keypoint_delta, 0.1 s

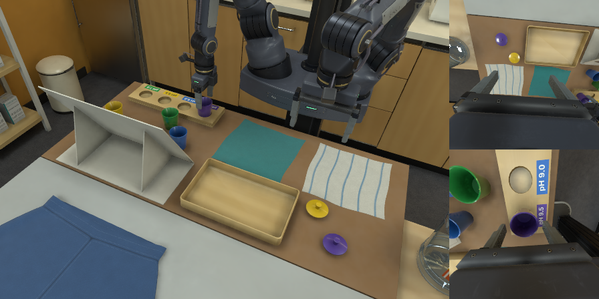R -52 735 1044, 0 100 0, 42 0 91, 78. L 231 492 597, 0 100 0, -90 0 43, 110. Base. Camera 822, 2 69 73, 100 -3 0

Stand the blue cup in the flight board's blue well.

R494479486499499501499499501 L500500500500500500500500500 B500500500
